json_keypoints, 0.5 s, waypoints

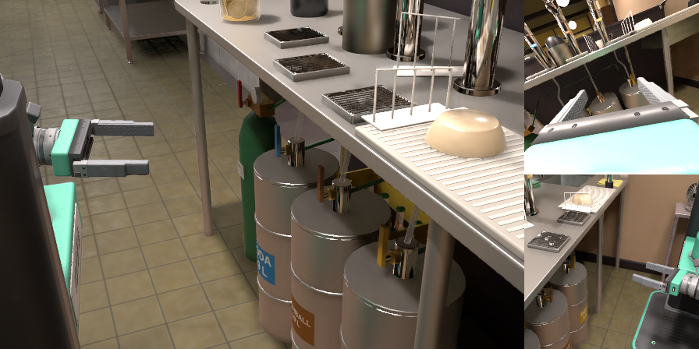R 265 -222 753, -16 -98 -8, -98 17 -15, 110. Camera -680 -205 1174, 86 -20 -46, -25 -97 -3
{"arm": {"points": [284.2, -103.6, 761.9, 328.6, -232.7, 762.1, 201.9, -210.8, 743.2]}}

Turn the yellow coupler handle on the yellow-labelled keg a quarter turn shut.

{"arm": {"points": [261.0, -192.7, 759.4, 273.4, -328.6, 763.4, 179.9, -277.1, 689.2]}}
